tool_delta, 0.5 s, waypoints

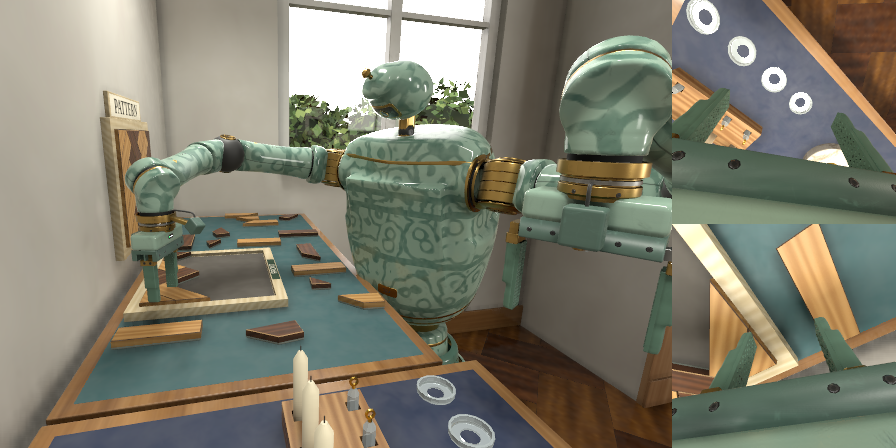R -333 300 691, 2 100 0, -3 0 -100, 64. L 242 165 341, 1 100 1, 72 0 -70, 110. Base. Camera 378, 1 23 97, 100 -3 0

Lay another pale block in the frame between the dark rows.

R515556519500500464500 L500500500500500500500 B500500500
